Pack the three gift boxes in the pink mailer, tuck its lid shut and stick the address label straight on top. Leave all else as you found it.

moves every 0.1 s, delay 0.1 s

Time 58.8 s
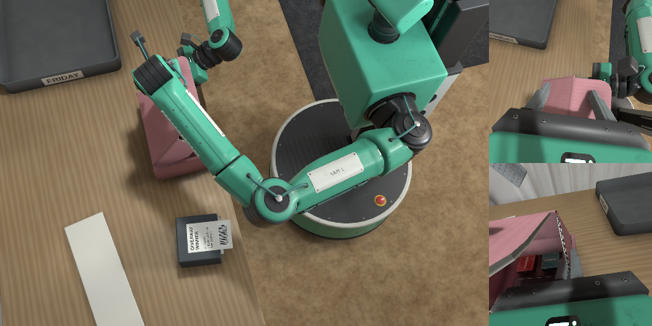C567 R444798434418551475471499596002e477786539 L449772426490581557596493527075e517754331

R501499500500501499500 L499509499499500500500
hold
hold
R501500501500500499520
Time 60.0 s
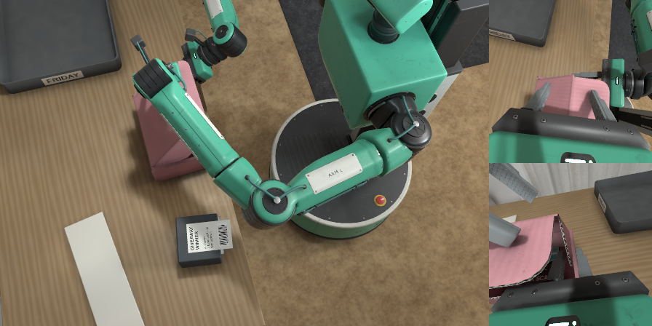C567 R451794437418551475470499596022e477784540 L448774426491582557596492527074e517755331

R518492518501492499500
R508499523501486499500e526496550
R500505525502483499500
R497506524502482499497
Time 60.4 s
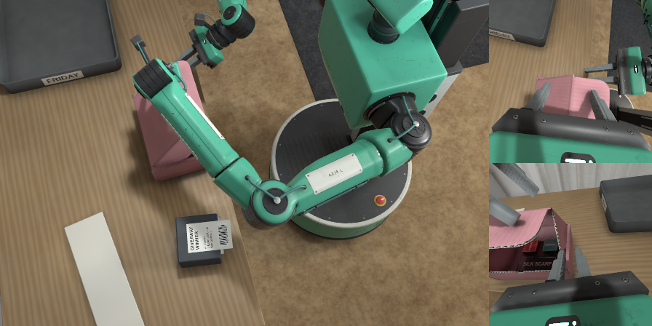C567 R455793446424553462454498589019e486782557 L448774426490582557596492527074e517755331

R495506520502481499500
R494506518502481499500 L500500499
R492505514502482499500
R489504510501482499496
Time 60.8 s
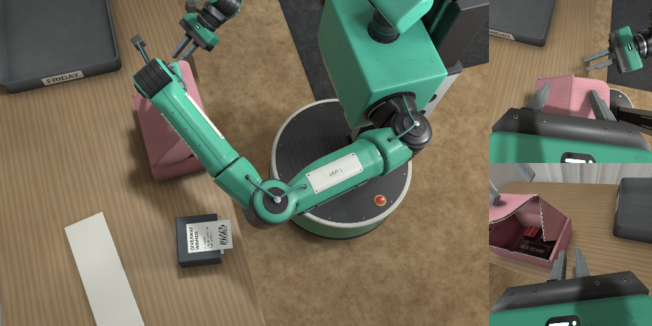C567 R452796454438555445432496573016e501781575 L448774426491582557596492527074e517755331

R486504504501482499500
R484504500502482499500
R481503496502482499500
R479502493502482499497
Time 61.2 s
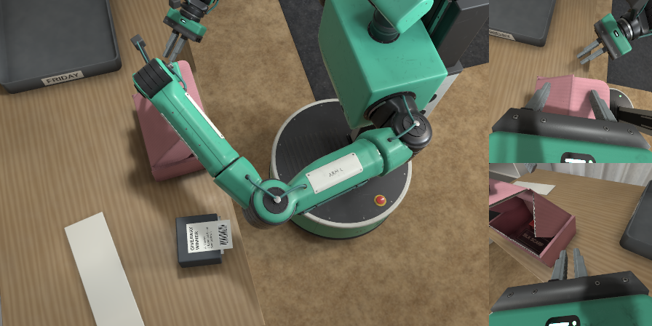C567 R444798455456557431415496552012e504780578 L448774426491582557596492527074e517755331

R478502490502482499500
R478502489502482500500e480502481
R478502489502482500500e479503479
R478500489501482499500
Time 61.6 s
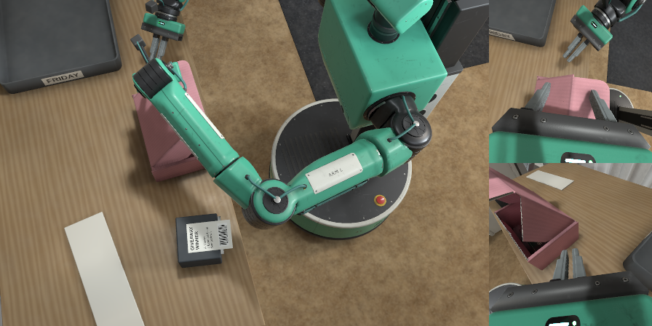C567 R434799451476560423404496527008e497781570 L448774426491582557596492527074e517755331

R478501489501482499500
R479503489502482500492
R480504487502482500500
R481505484502482499500
